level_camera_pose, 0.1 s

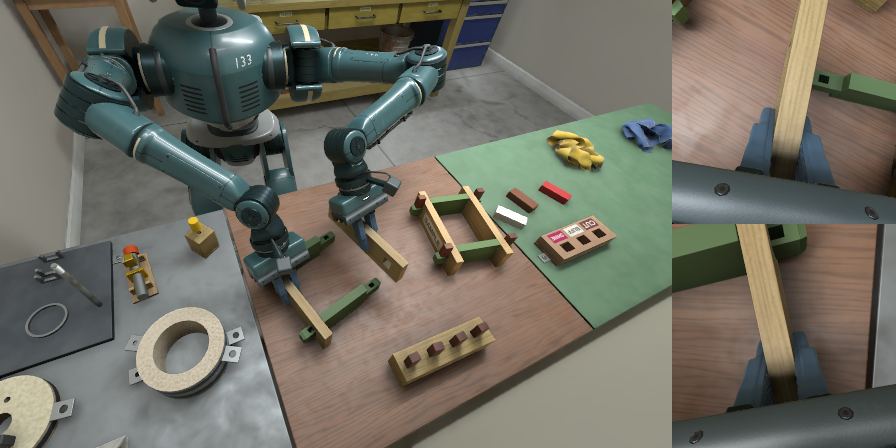R -44 604 294, 27 90 -33, -78 0 -63, 17. L 113 538 391, 32 87 -38, -77 0 -64, 17. Base. Camera 634, 6 78 63, 100 -8 0
R489651324527590467422500437017 L528635348532587462423500436017 B500500500

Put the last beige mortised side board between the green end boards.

R489651324527591468422500437000 L528641348533587462424500435000
